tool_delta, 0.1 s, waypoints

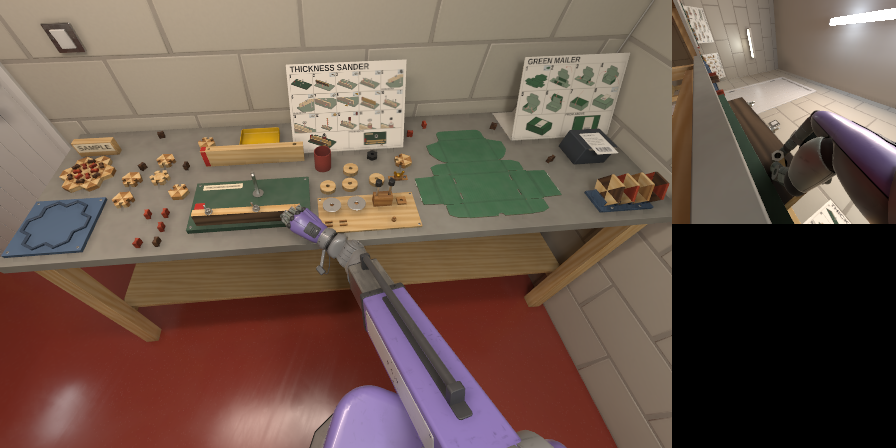R -148 736 580, -58 40 71, -61 -79 -5, 0, tips 17 36 121, 16 62 122, 7 34 84, -8 31 75, -18 31 67. Base. Camera 780, 0 80 60, 100 0 0

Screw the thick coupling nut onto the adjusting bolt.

R502500497500500500500t500514495i502485496m500498496r500499496l502499495 B500499500
